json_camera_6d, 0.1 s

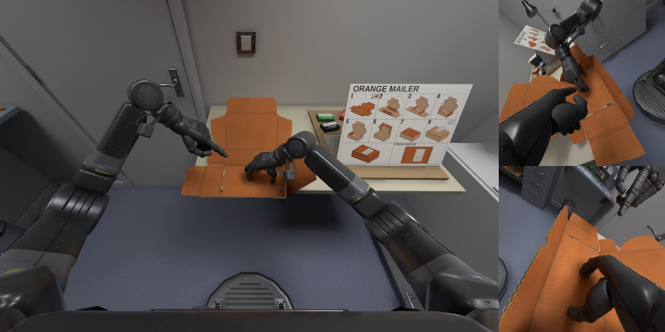R 44 51 671, -1 63 77, -96 -21 17, 69, tips 15 5 124, 24 89 126, 6 89 125, -10 41 60, -22 40 54. L -163 -34 577, -9 64 76, -99 1 -12, 0, tips 34 -83 87, 26 -133 108, 5 -41 106, -11 -41 105, -25 -44 105. Base. Camera 1444, 0 -64 -77
{"right": {"position": [0.044, 0.051, 0.671], "rotation": [-0.268, 0.744, -0.613, -0.964, -0.210, 0.166], "gripper": 0.069, "thumb": [0.015, 0.005, 0.124], "index": [0.024, 0.089, 0.126], "middle": [0.006, 0.089, 0.125], "ring": [-0.010, 0.041, 0.060], "little": [-0.022, 0.040, 0.054]}, "left": {"position": [-0.163, -0.034, 0.577], "rotation": [0.080, 0.765, -0.639, -0.993, 0.006, -0.118], "gripper": 0.000, "thumb": [0.034, -0.083, 0.087], "index": [0.026, -0.133, 0.108], "middle": [0.005, -0.041, 0.106], "ring": [-0.011, -0.041, 0.105], "little": [-0.025, -0.044, 0.105]}, "base": [0.000, 0.000, 0.000]}

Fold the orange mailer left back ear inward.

{"right": {"position": [0.045, 0.057, 0.676], "rotation": [-0.268, 0.742, -0.614, -0.963, -0.206, 0.172], "gripper": 0.070, "thumb": [0.015, 0.005, 0.125], "index": [0.023, 0.089, 0.126], "middle": [0.006, 0.090, 0.126], "ring": [-0.010, 0.041, 0.063], "little": [-0.021, 0.040, 0.056]}, "left": {"position": [-0.172, -0.035, 0.580], "rotation": [0.089, 0.761, -0.642, -0.992, 0.007, -0.130], "gripper": 0.000, "thumb": [0.038, -0.083, 0.086], "index": [0.026, -0.138, 0.103], "middle": [0.005, -0.033, 0.096], "ring": [-0.009, -0.032, 0.095], "little": [-0.018, -0.034, 0.098]}, "base": [0.000, 0.000, 0.000]}
